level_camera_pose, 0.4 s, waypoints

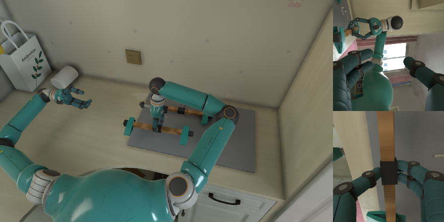R -49 869 681, -4 99 -11, 24 12 96, 20, tips 0 -18 145, 12 19 147, -12 19 146. L -377 747 754, 95 -19 -26, -20 -98 -3, 49, tips 0 34 145, 12 -33 146, -12 -33 147. Base. Camera 987, 0 74 67, 100 1 0
R488717420496599489524512596020t500500500i500500500m500500500 L406687438595481474480402497049t500500500i500500500m500500500 B500500500

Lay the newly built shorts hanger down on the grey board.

R498732420496599486524514596005t500524488i500480492m500481493 L405686439595481474480402497050m500499500
